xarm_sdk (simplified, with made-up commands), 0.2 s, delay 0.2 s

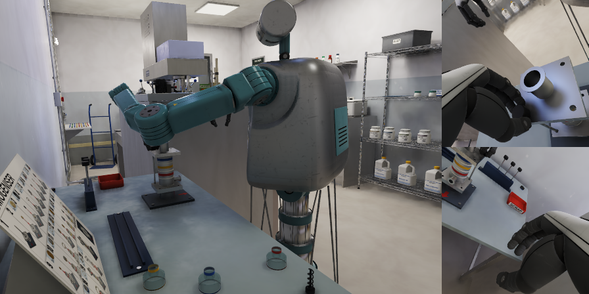R 421 -128 258, 0 0 -100, 71 71 0, 38, tips 14 20 124, 24 73 125, 7 73 125. L 468 269 207, 0 0 -100, 0 100 0, 17, tips 17 -31 123, 23 -63 125, 6 -63 124. Base. Camera -372 1018 393, 56 -81 -18, -82 -57 -3
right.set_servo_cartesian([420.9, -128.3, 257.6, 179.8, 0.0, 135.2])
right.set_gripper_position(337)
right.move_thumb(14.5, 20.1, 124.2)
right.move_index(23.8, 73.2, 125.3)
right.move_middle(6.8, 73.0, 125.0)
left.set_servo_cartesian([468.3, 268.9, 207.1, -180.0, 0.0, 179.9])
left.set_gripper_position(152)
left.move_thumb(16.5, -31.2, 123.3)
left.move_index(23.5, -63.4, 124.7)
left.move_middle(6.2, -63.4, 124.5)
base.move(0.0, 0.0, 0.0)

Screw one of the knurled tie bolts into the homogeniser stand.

right.set_servo_cartesian([420.7, -128.3, 258.0, 179.8, 0.0, 135.2])
right.move_thumb(14.6, 20.0, 124.2)
left.set_servo_cartesian([468.1, 267.9, 207.4, -180.2, -0.2, 185.1])
left.set_gripper_position(172)
left.move_thumb(16.5, -30.4, 123.3)
left.move_index(23.4, -64.5, 124.7)
left.move_middle(6.6, -64.9, 124.5)
